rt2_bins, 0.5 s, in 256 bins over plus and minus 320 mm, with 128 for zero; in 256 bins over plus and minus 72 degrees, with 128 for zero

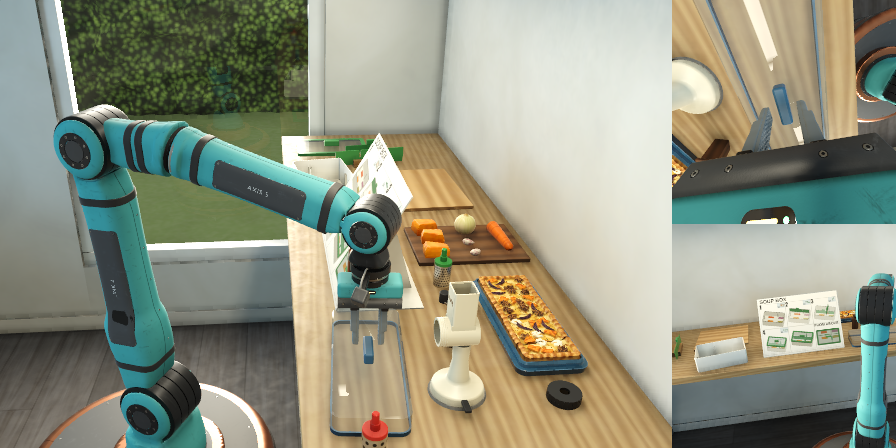R 532 69 84, 0 0 -100, -88 -48 0, 34. Base. Camera 941 -797 761, -44 79 -43, 87 49 1

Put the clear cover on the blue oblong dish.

0 128 128 123 128 128 128 175 128 128 128
